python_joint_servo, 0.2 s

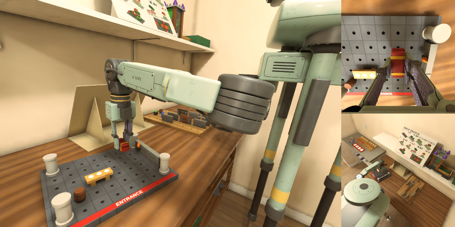R joints -90 99 82 106 79 95 5, 616 277 89, 0 0 -100, -38 -92 0, 25. Torso joints 618. Base. Camera 254 662 355, 41 -87 -28, -90 -44 6
arm.servo_j([-1.563, 1.729, 1.435, 1.858, 1.382, 1.652, 0.082])
arm.gripper.move(0.025)
torso.move(0.618)
base.move(0.000, 0.000, 0.000)

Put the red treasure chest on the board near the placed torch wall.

arm.servo_j([-1.566, 1.697, 1.478, 1.877, 1.427, 1.617, 0.076])
arm.gripper.move(0.000)
